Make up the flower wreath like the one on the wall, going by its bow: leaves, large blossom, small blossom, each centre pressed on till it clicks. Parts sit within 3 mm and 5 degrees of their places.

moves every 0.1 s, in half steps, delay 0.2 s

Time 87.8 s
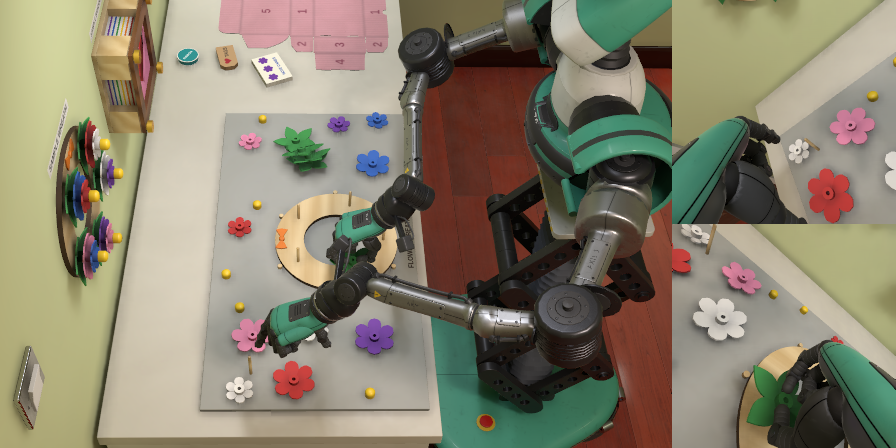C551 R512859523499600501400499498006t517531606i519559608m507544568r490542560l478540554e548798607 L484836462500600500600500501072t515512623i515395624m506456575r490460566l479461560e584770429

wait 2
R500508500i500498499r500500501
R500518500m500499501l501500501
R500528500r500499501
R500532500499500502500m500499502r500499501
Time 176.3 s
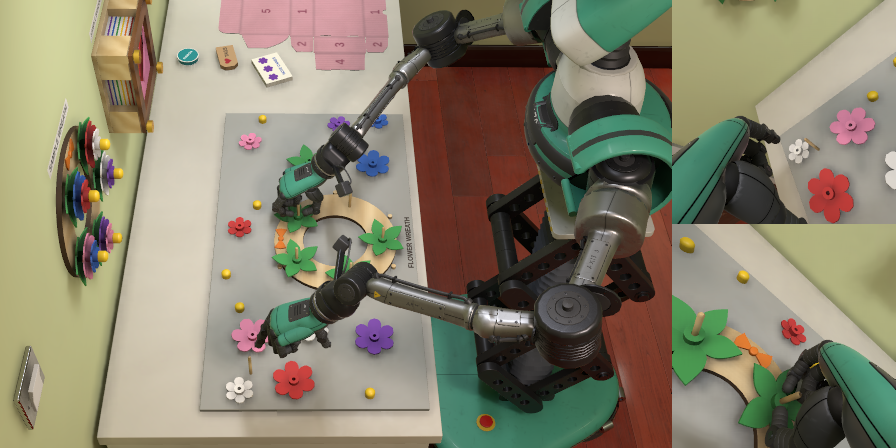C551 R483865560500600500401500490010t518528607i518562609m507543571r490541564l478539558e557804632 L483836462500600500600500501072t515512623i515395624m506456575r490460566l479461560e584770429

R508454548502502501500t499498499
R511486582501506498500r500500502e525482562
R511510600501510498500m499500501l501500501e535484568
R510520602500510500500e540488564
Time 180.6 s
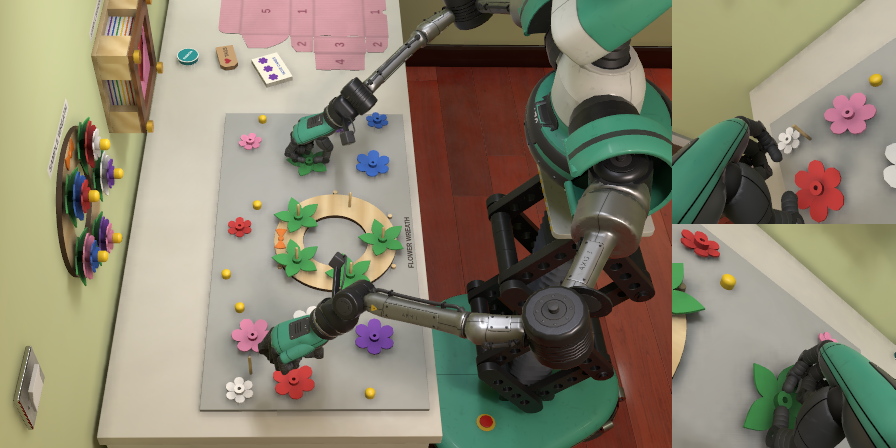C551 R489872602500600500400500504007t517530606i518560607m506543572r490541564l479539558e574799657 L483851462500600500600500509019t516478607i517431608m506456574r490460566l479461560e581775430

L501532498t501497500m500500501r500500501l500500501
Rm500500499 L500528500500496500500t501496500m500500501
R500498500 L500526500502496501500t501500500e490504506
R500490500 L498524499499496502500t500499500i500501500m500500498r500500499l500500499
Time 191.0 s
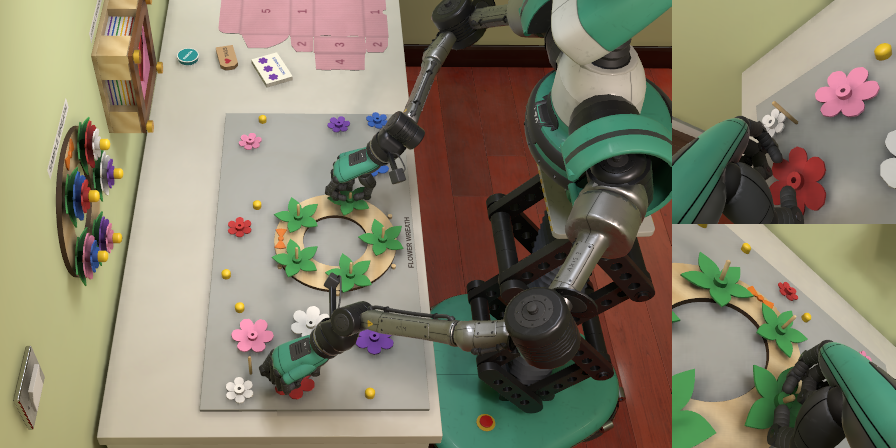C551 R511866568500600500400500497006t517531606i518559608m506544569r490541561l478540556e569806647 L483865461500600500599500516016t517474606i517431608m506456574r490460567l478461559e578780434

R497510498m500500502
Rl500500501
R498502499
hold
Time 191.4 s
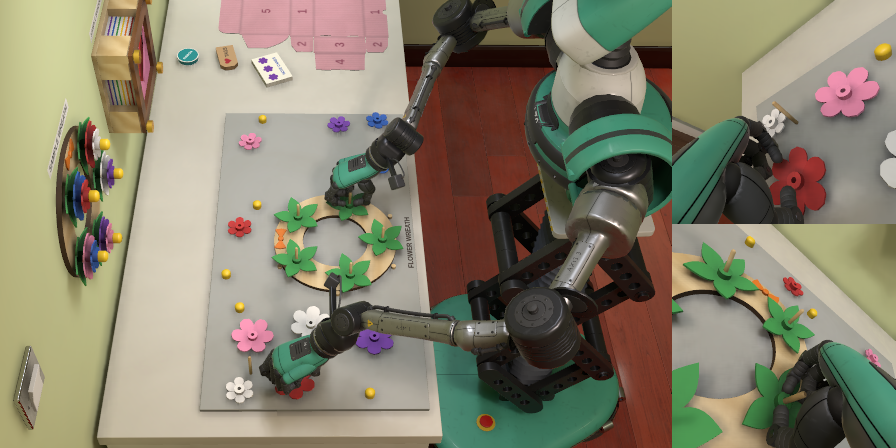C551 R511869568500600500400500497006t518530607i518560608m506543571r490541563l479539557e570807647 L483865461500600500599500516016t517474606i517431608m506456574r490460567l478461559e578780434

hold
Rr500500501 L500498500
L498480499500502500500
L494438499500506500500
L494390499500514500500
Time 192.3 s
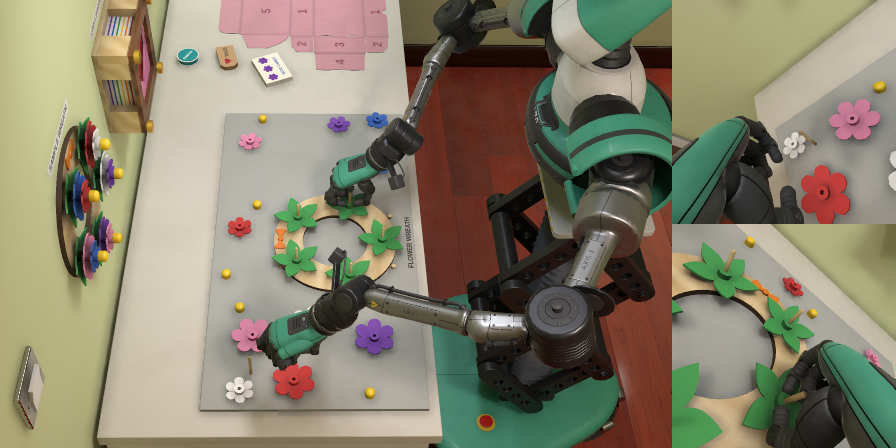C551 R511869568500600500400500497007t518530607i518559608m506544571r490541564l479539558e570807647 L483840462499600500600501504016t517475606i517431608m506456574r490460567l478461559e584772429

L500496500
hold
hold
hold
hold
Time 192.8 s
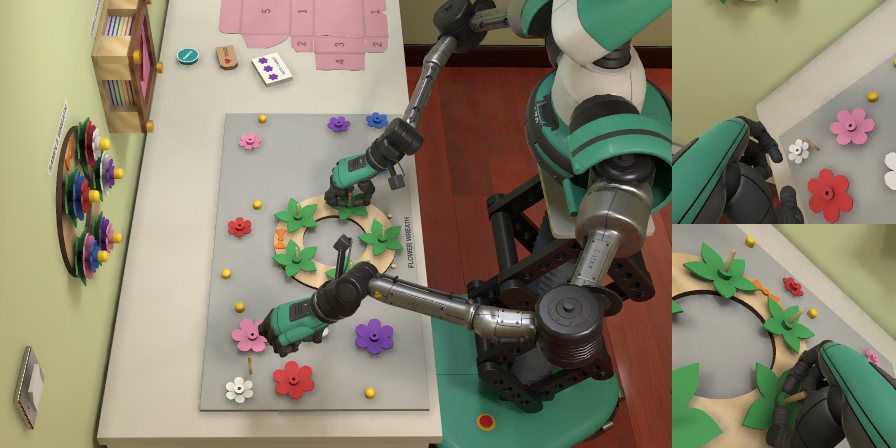C551 R511869568500600500400500497007t518530607i518559608m506544571r490541564l479539558e570807647 L484836462500600500600500502016t517475606i517431608m506456574r490460567l478461559e584771428

L498500499
hold
L499500497
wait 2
R500502500 L500516500
Ri500499500 L500534500498498499500e491502504
Rt500499500i500501500 L498552499498494499500
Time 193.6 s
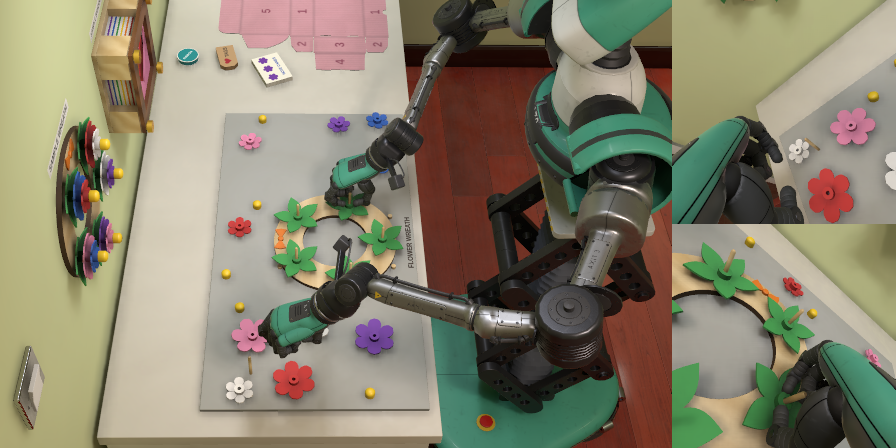C551 R511869568500600500400500497007t518530607i518559608m506544571r490541564l479539558e570807647 L484837462500600500600500502016t517475606i517431608m506456574r490460567l478461559e584771429

R500498500 L498560499500490500500
R500482500t500497500i500502500 L500574500500490500500
R501464503t500497501i500503500 L501578498500488500500
R505454516t499495500i499505500 L500572500499488502500
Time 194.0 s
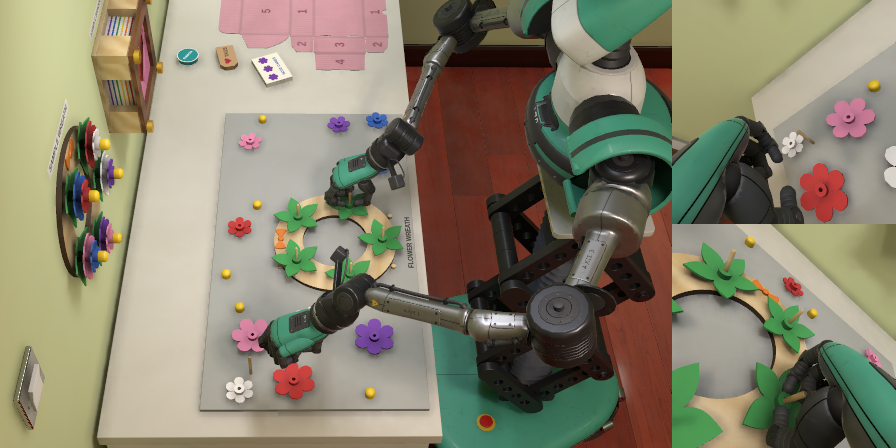C551 R511869568500600500400500497008t518529607i518561608m506544572r490541564l479539558e570807647 L483848462500600500600500507016t517475606i517431608m506456574r490460567l478461559e581774430

R513458535i499507500m500500501r500500501l500500501 L500560500499490502500
R525478562500506500500t500499499m500500502e530468553 L502544501500492500500
R534502583500510500500r500500501l500500501 L502532501500494500500
R538516592500510500500t500501500r500499501 L500516500
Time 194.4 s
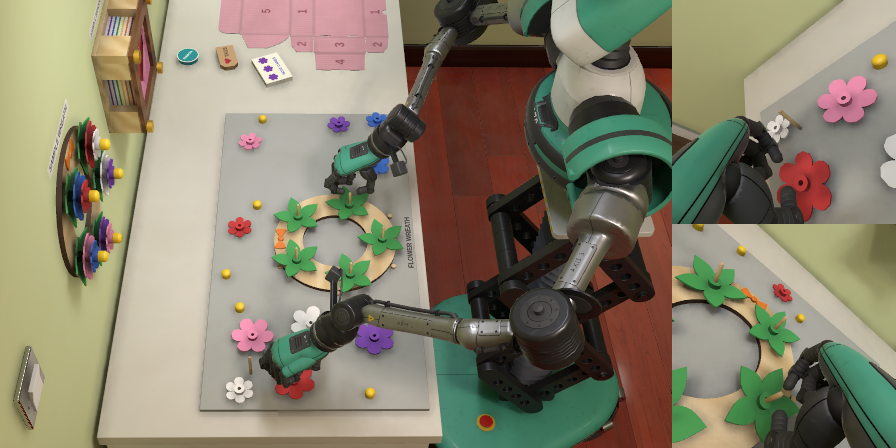C551 R513860573500600500400500498016t517524607i517567608m506544572r490541565l478539558e573802654 L483863462500600500599500515016t517475606i517431608m506456574r490460567l478461559e578780433

R536520591500510500500m500500501l501500501
R533522580500508500500
R527522566501508498500
R519520547501506498500
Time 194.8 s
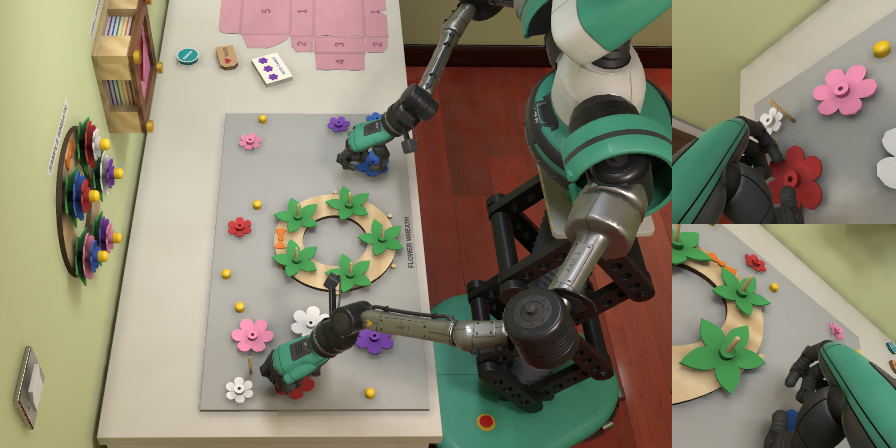C551 R521863592500600500400500505016t517525606i517568608m506544574r490540566l479539559e586795667 L483866462500600500599500517016t517475606i517431608m506456574r490460567l478461559e577781434

R511518534500504500500
R506512517500502500500
hold
hold
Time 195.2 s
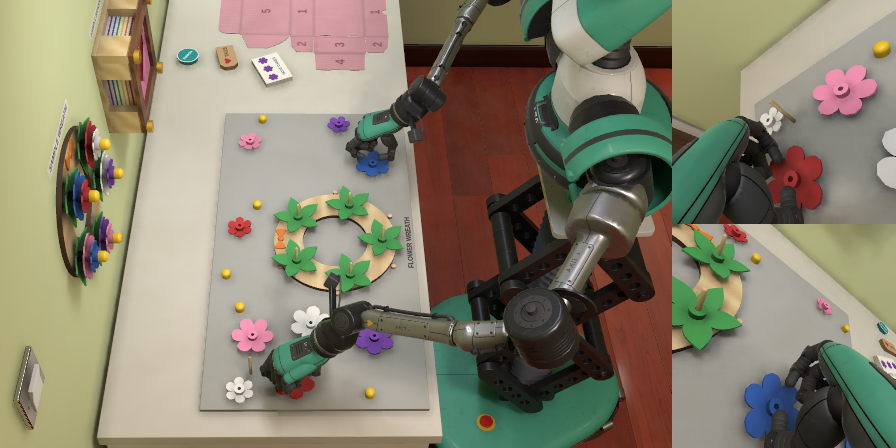C551 R525868602500600500400500509016t517525606i517568608m506544574r490540566l479539560e591792670 L483866462500600500599500517016t517475606i517431608m506456574r490460567l478461559e577781434

hold
L502512501t500497500i500503500
L503524499t500495500i500505500
L502522501
L500512500i501505500
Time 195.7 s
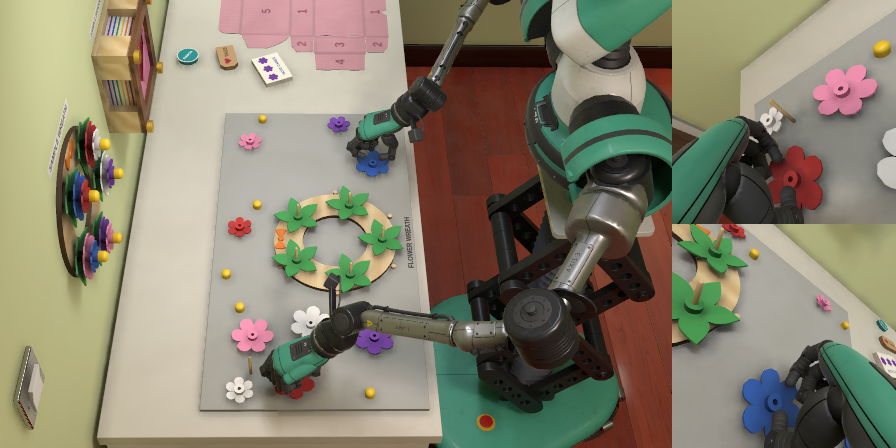C551 R525868602500600500400500509016t517525606i517568608m506544574r490540566l479539560e591792670 L484868462500600500599500517014t517473607i517432608m506456574r490460567l478461559e577782434

Li501505500
Lt500502500i500505500
Lt500504500i500505500
Lt500501500i500501500r500500499
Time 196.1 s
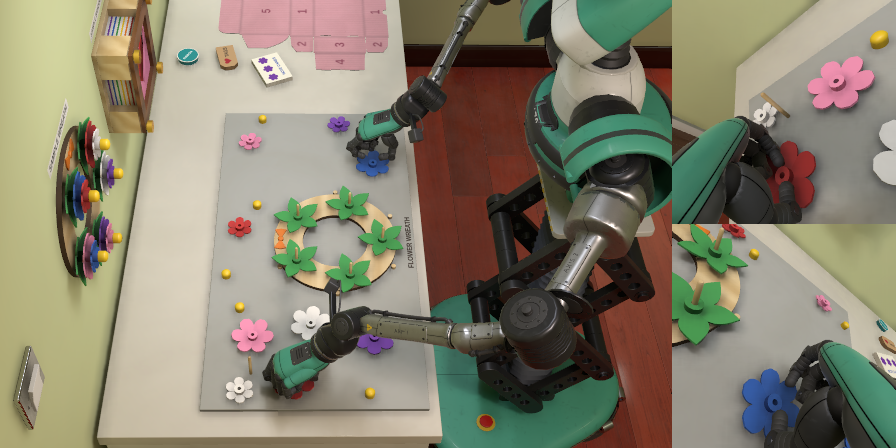C551 R525868602500600500400500509016t517525606i517568608m506544574r490540566l479539560e591792670 L484870462500600500599500517007t517470606i518438608m506457574r490460567l478461559e577782435

Lt500499499i500500499m500500498r500500498l501500499
Lt501497499i500500499m500500497r500500497l501499498
hold
Li500501500m500500498r500499498l500499498
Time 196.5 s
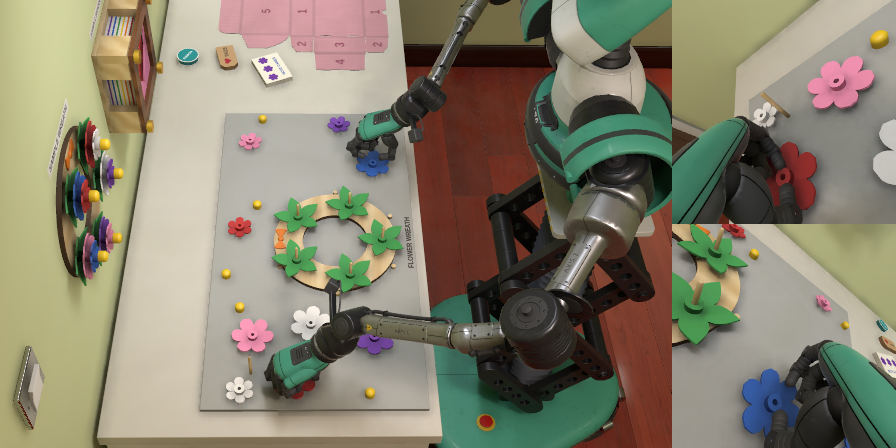C551 R525868602500600500400500509016t517525606i517568608m506544574r490540566l479539560e591792670 L484870462500600500599500517008t517471606i518440607m506456573r490460565l479461559e577782435

Lt500499500l500500499
hold
Lr500500499
hold
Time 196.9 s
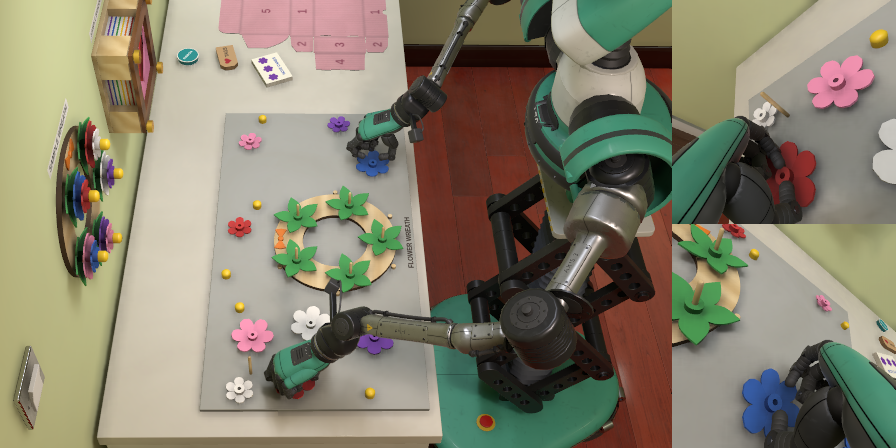C551 R525868602500600500400500509016t517525606i517568608m506544574r490540566l479539560e591792670 L484870462500600500599500517006t518470606i518440607m506456571r490459563l479460557e577782435

L499492502e498490499
L500482509
L499474527500504500500
L500474546500510500500
L500472566500514500500
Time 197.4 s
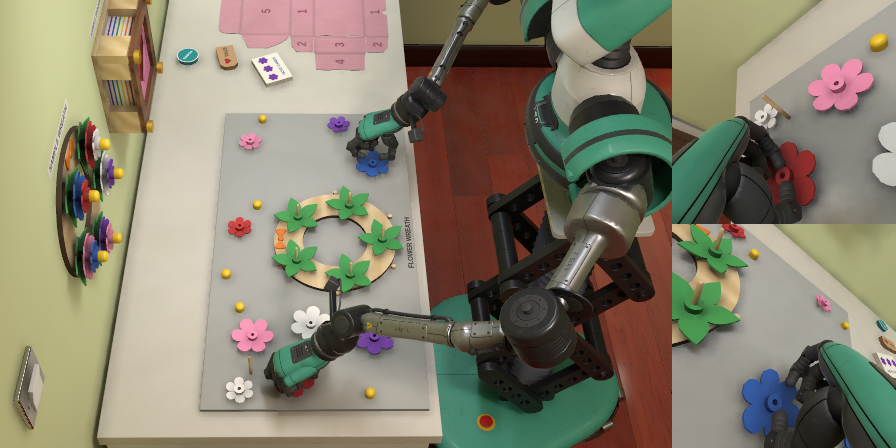C551 R525868602500600500400500509016t517525606i517568608m506544574r490540566l479539560e591792670 L484868463500600500599500516006t518470606i518440608m506456571r490459562l479460557e576781435

L498472581500516500500
L498472590500518500500
L498474593500520500500e471494518
L499476596500520500500e467494523
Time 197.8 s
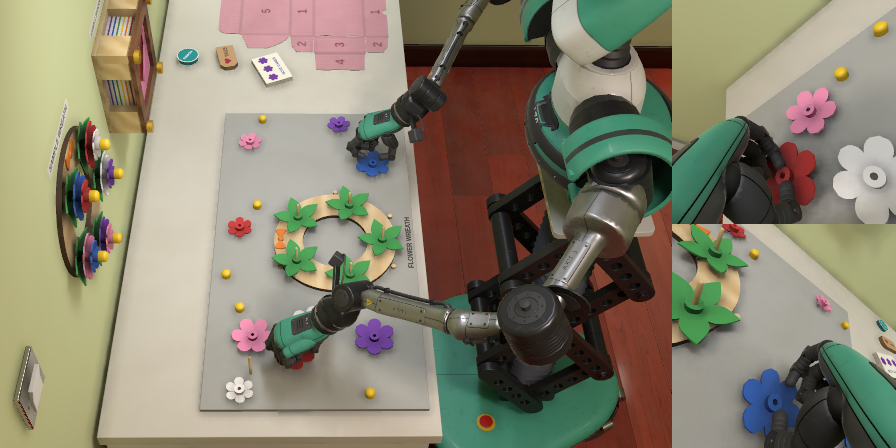C551 R525868602500600500400500509016t517525606i517568608m506544574r490540566l479539560e591792670 L484862478500600500600500506006t518470606i518440608m506456571r490459562l479460557e573780437

L498478598500520500500e467498525
L500480598501520498500e465502531
L498480598501518498500e465502533
L499482596500518500500e463502537
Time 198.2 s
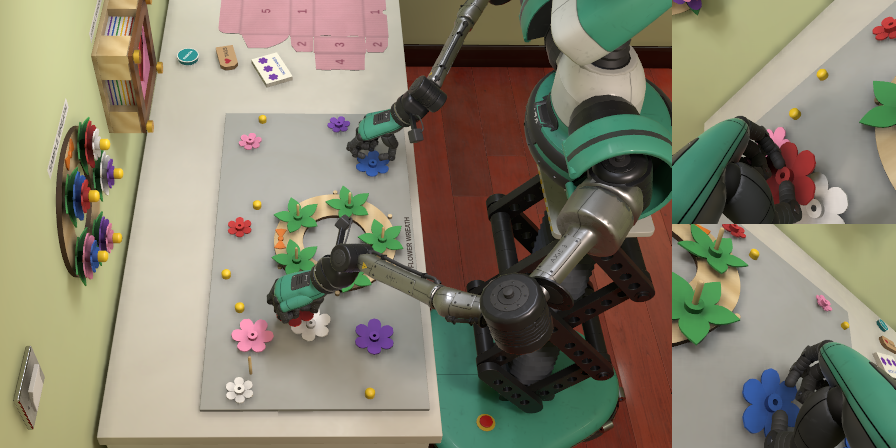C551 R525868602500600500400500509016t517525606i517568608m506544574r490540566l479539560e591792670 L484857499500600499600500491006t518469606i518440608m506456571r490459562l479460557e566780442

L499484596502520501500e463500541
L500486598502520501500e463502546
L498486598500520500500e463502550
L500490598500520500500e463504555
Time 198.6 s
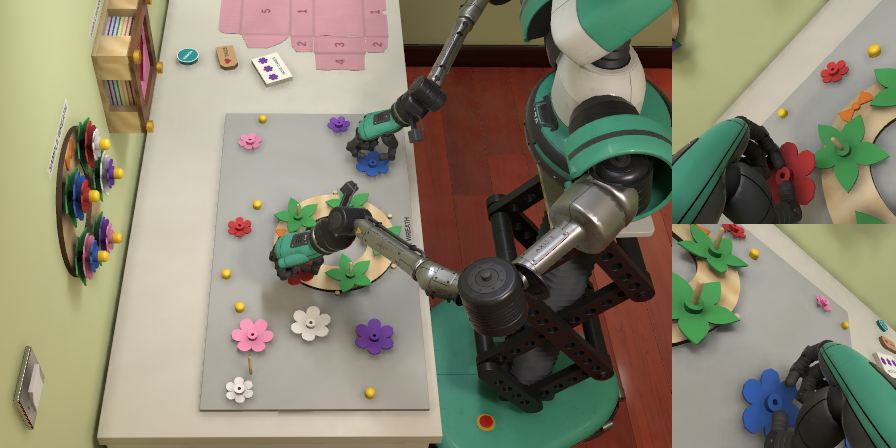C551 R525868602500600500400500509016t517525606i517568608m506544574r490540566l479539560e591791670 L484854519500600500597500477006t518469606i518440607m506456571r490459562l479460557e558780451

L500490598500520500500e463502557
L500494598502518501500
L499498596502518501500
L499502584500516500500
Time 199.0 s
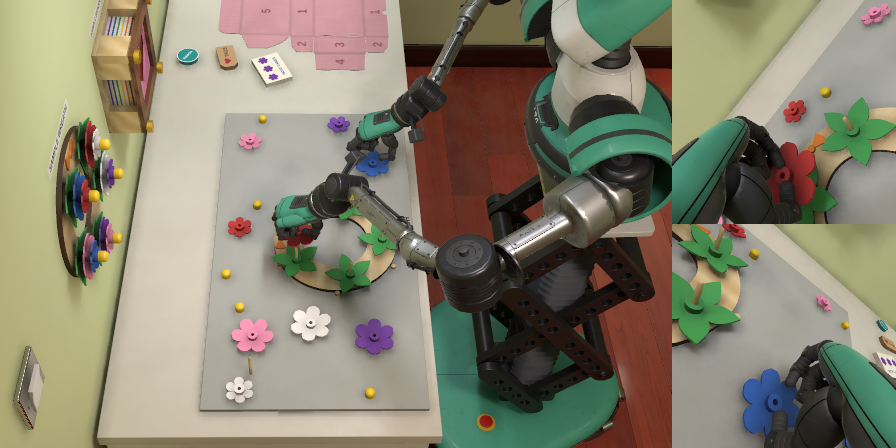C551 R525868602500600500400500509016t517525606i517568608m506544574r490540566l479539560e591792670 L484852541500600499593499463006t518469606i518440607m506456571r490459562l479460557e551781464

L499510571500514500500
L500518548502512501500
L500520528502508501500
L500514512t499499500i500502499
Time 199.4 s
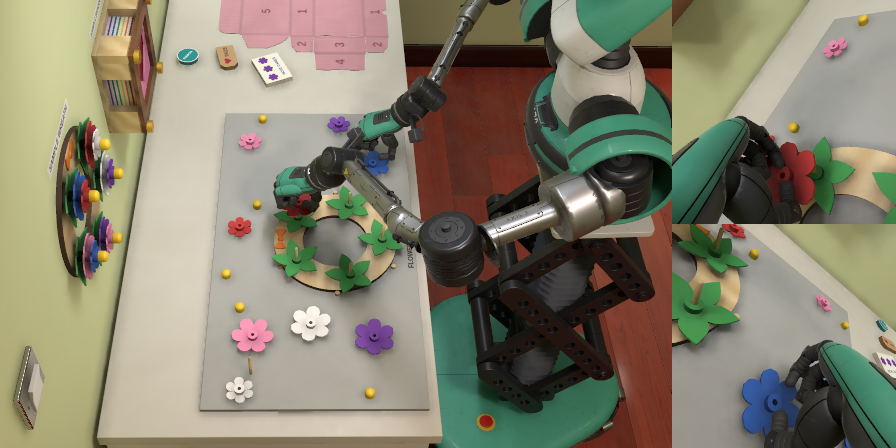C551 R525868602500600500400500509016t517525606i517568608m506544574r490540566l479539560e591792670 L484853558501600500588499452006t518469606i518440607m506456571r490459562l479460557e547784475

L501504503500502500500
L501500498
Le497492501
L500500500
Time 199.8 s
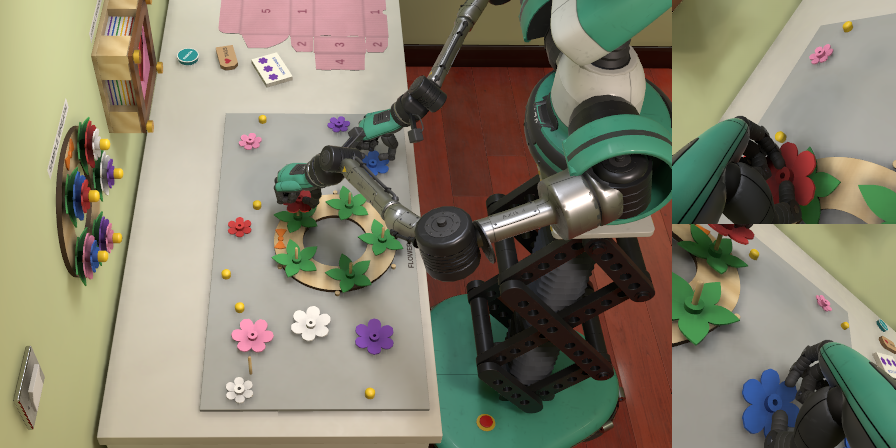C551 R525868602500600500400500509016t517525606i517568608m506544574r490540566l479539560e591792670 L484855560500600500586500450006t517469606i518440607m506456571r490459562l479460557e547785477

hold
hold
hold
hold
L500498500
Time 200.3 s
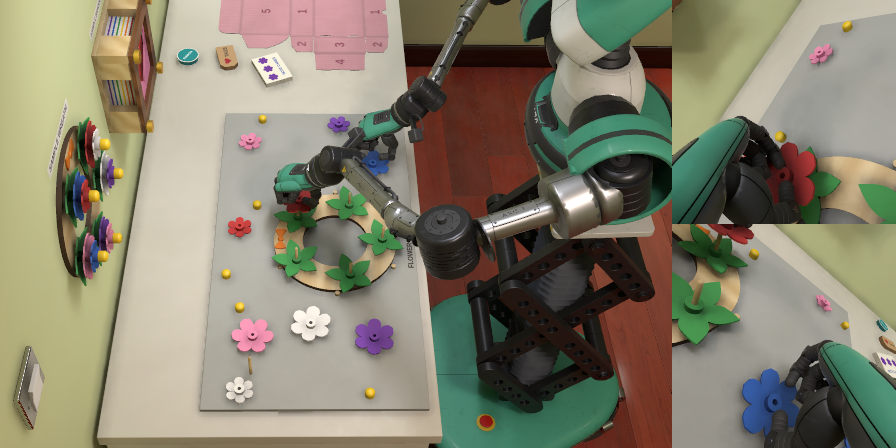C551 R525868602500600500400500509016t517525606i517568608m506544574r490540566l479539560e591792670 L484855560500600500586500450006t517469606i518440607m506456571r490459562l479460557e546784477

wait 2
L499498497500502500500t500499499i501503499m500500499l500500499
L497498496m500500498r500499498
L497502496500502500500t500498499i501504499l500500498
L498506499m500500498
L500508500
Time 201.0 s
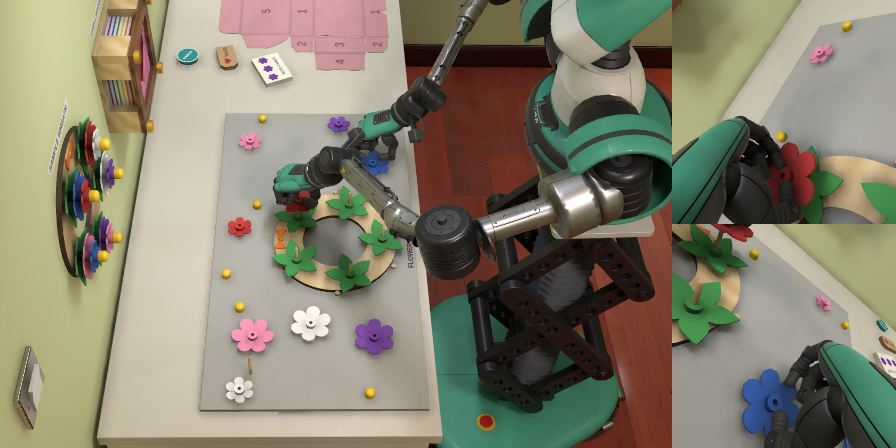C551 R525868602500600500400500509016t517525606i517568608m506544574r490540566l479539560e591792670 L483855560500600500586500449005t517469606i519441608m506456569r490459561l478460555e546784477

L502508501i500503498r500500499
L502508501
L500510500
hold
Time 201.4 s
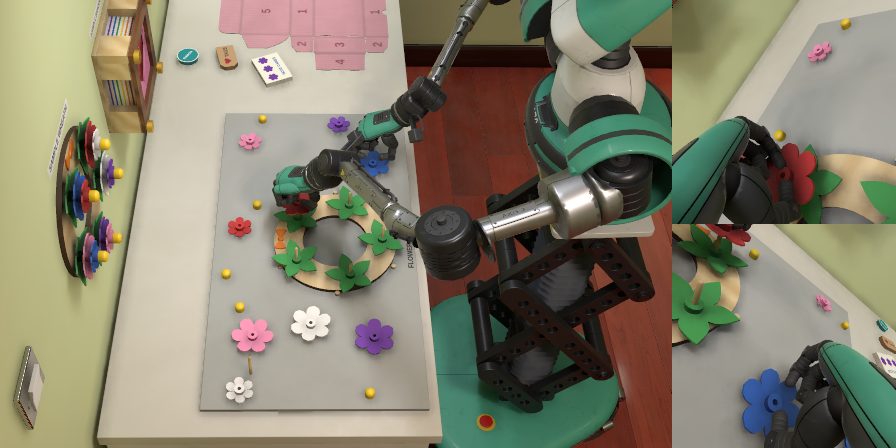C551 R525868602500600500400500509016t517525606i517568608m506544574r490540566l479539560e591792670 L483857560500600500586500448005t517468606i518441608m506456568r490459560l478460554e547785477

L501502498
hold
hold
L501510498500502500500
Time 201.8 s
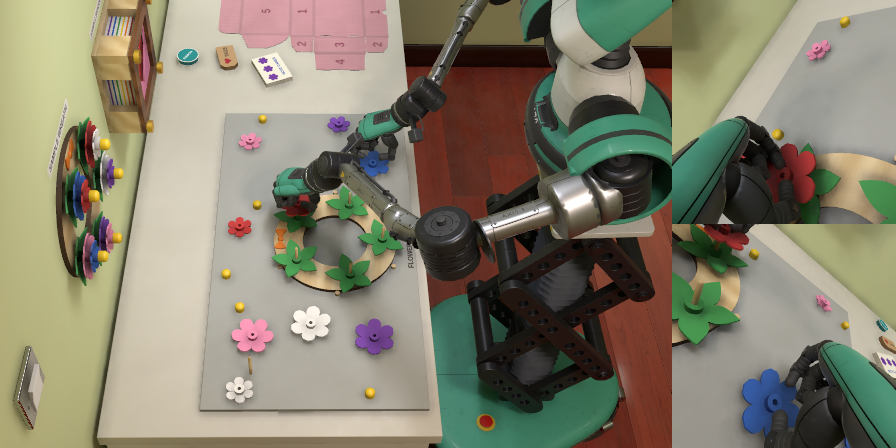C551 R525868602500600500400500509016t517525606i517568608m506544574r490540566l479539560e591792670 L483858560500600500586500448005t517468606i518440608m506456568r490459560l478460554e547785477

L501520498502504501500t499500500
L500528500502506501500i501502499m500500501r500500501l501500501
L500528500502506501500t500501500r500500502
L500520500502504501500m500500502l500500502
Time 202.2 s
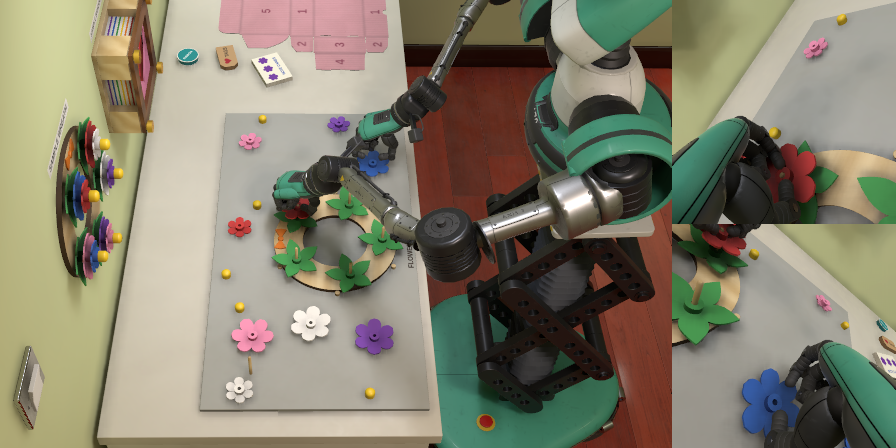C551 R525868602500600500400500509016t517525606i517568608m506544574r490540566l479539560e591792670 L483862560500600501584500446005t517468606i518440608m506456568r490459560l479460554e547787478

L498512499502502501500m500500502r500501502
L497506501502502501500i500502500m500500502
Ll501500501
L500500500m500500501r500500501
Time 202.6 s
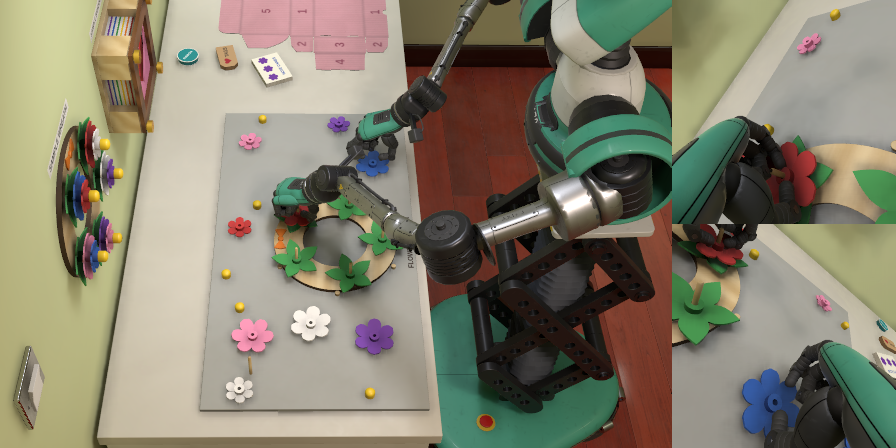C551 R525868602500600500400500509016t517525606i517568608m506544574r490540566l479539560e591792670 L483865560499600502583501444006t517469606i519441608m506457570r490459562l478460556e548789478

Li500501499m500500501
R500502500t500503500i500497500 Li500501499
R502512497t501505500i501494500 L500502500
R504520493 Lt500501500i500500501m500500499r500500499
R501518494i501494500 Lt500502500i500499500
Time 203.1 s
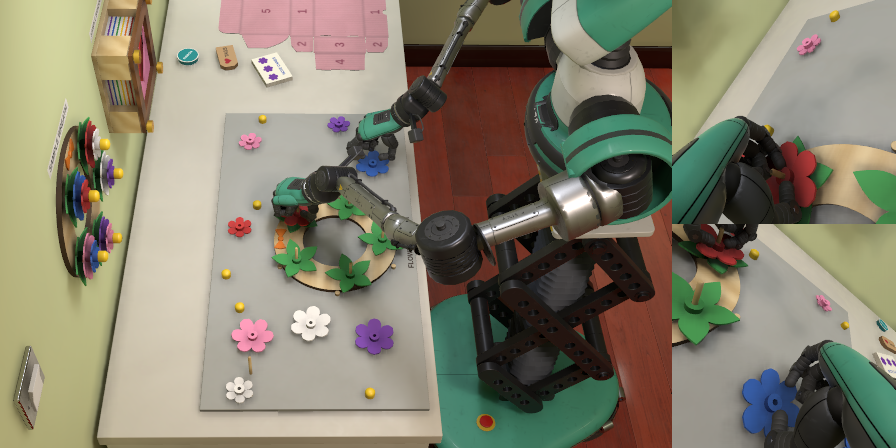C551 R525868602500600500400500509014t517527607i517567608m506544574r490540566l479539560e590792670 L483865560499600502583502444006t517469606i519440608m506457571r490459563l479460557e548789478

R499510497t500502500i500494500 L500498500t500503500i500498500
Ri501494500 L500482500t500503500i500497500
Rt500498499i500499499 L500462500498500499500t499506500i499492500m500500501r500500501
R502502501t500499499i500499499m500500499r500501499l500500499 L499442497t500503500m500500502r500500502l500500501e493466487
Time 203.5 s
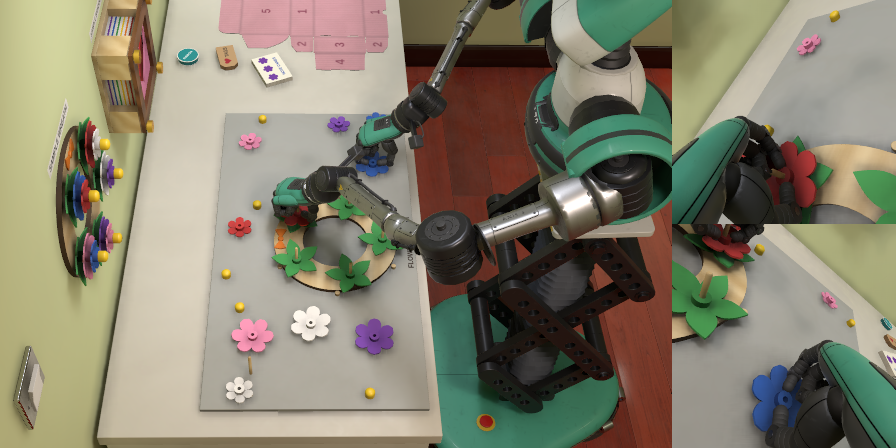C551 R525871601500600500400500509007t518530607i518560608m506544574r490540566l479539560e590794669 L483865560500600502583501444009t517472606i519439608m506457570r491459563l479460557e548788478

Rm500500498r500501498l500500498 L496436486t500501500m500500503l500500502e496462479
Rt500502500i500497499m500500497 L487458454i499498500r500500502e504472463
Rm500500497r500500498l500500498 L479488422498500499500m500500502
Rr500500498 L476508404498498499500
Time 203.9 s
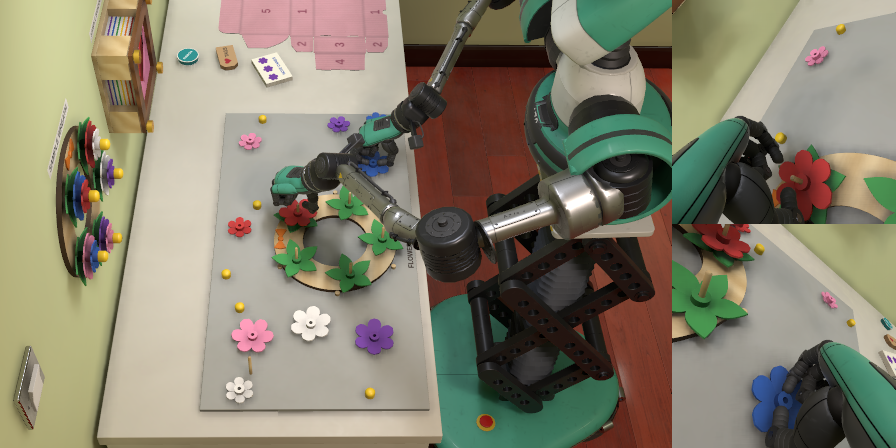C551 R525871601500600500400500509008t518529606i518559608m506544573r490541565l479539558e590794669 L482853558500600501583501444016t517475606i518432608m506457573r491459564l479460558e547782473

L474512403r499500501
L474514403l500501501
L474514403e520496461
L476516404
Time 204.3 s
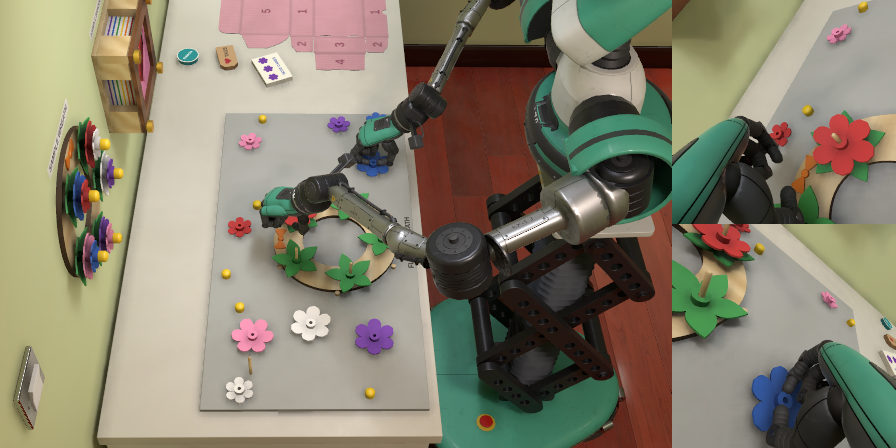C551 R525871601500600500400500509006t518530606i518559608m506544570r490541563l478539557e590794669 L477854538500600500583500445016t517475606i517431608m506457574r490460566l479460559e552782462

R500498500 L476516404
R500490500 L476520404498498499500
R499478497 L474518403
R494462490500496500500e491484504 L476520404
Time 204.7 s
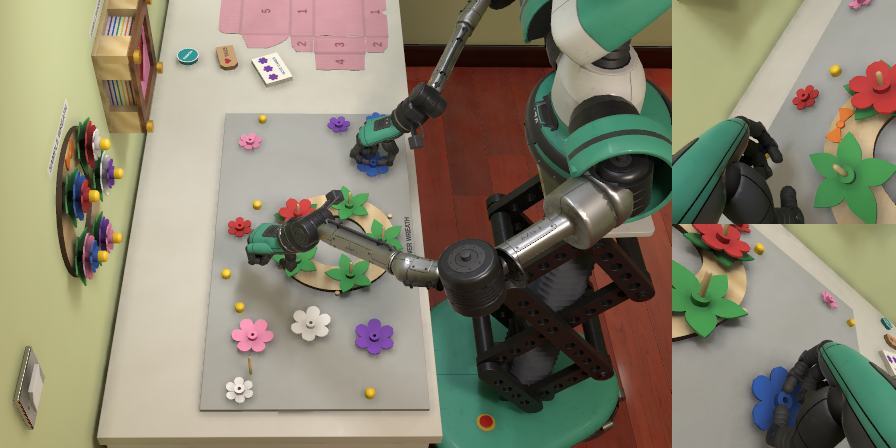C551 R526871601500600500400500509006t518531606i518559608m506544570r490541562l478539557e590794669 L471858517500600500583500445016t517475606i517431608m506457574r490460566l479461560e556782455

R488450480500490500500 L477520407
R478444465500486500500t500501499 L480520418
R470444447500484500500 L482518430
R462450433500482500500 L487518449
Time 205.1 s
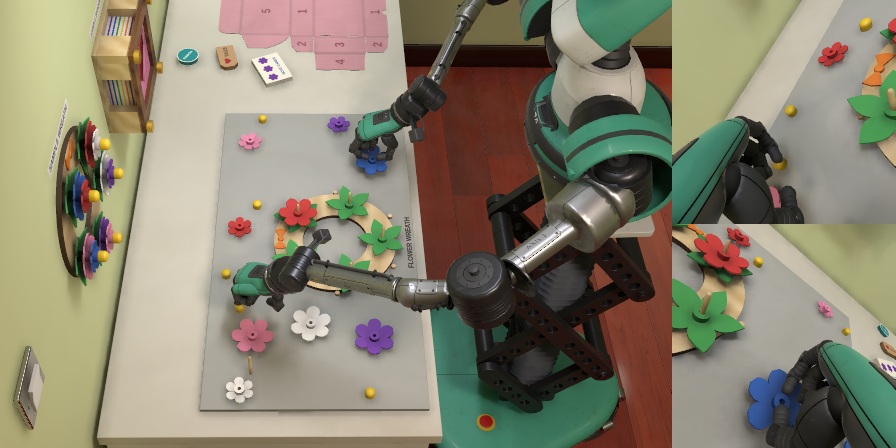C551 R524863598500600500400500505006t518531606i518558608m506544570r490541562l478539557e587791669 L465862497500600500584500446016t517475606i517431608m506457574r490460566l479461560e558786453

R457458425500480500500 L492516466
R454466419500480500500 L494508483
R453474416500480500500e435516443 L498502495500498500500
R453480416500480500500e437510440
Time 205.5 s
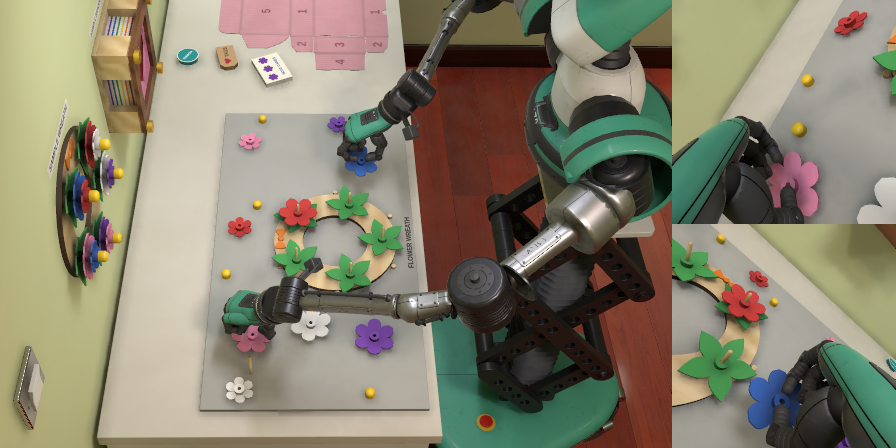C551 R515853583500600500400500491006t518531606i518559608m506544570r490541562l478539557e576795661 L463866487500600500584500446016t517475606i517431608m506457574r490460566l479461560e558789455

R451484415500480500500
R452488414500482500500
R452492414497482501500
R451498415497480501500
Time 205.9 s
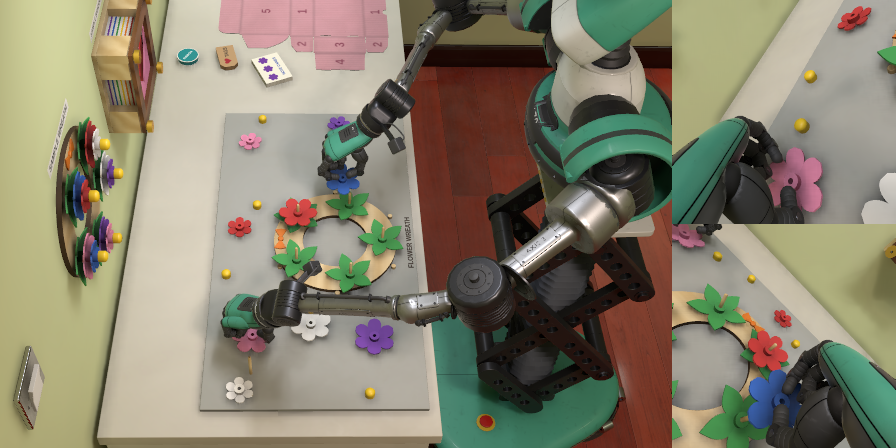C551 R504849565501600501403501476006t518531606i518559608m506544570r490541562l478539557e562798647 L463866487500600500584500446016t517475606i517431608m506457574r490460566l479461560e558789455

R449502414499480502500
R452508414499482502500e462498421
R453512416499482502500e466494421
R459520429499484502500
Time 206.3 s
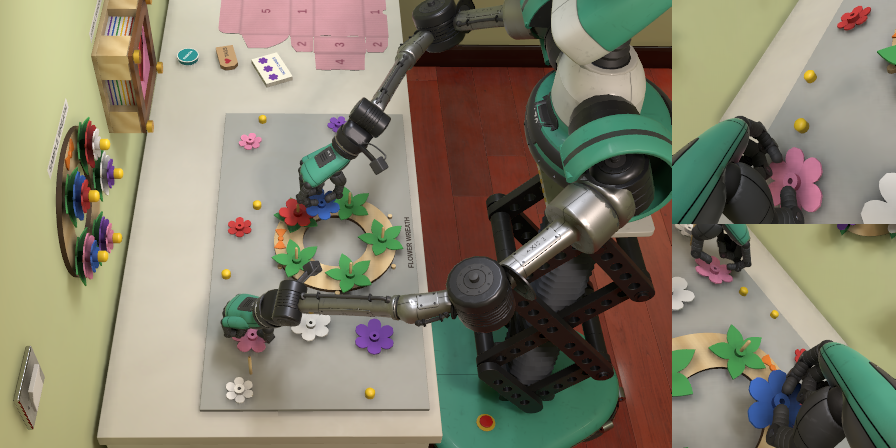C551 R493849547501600501407501463006t518531606i518558608m506544570r490541562l478539557e553799630 L463866487500600500584500446016t517475606i517431608m506457574r490460566l479461560e558789455

R468526443497486501500
R478528462497490501500
R486526481499492502500
R494518494
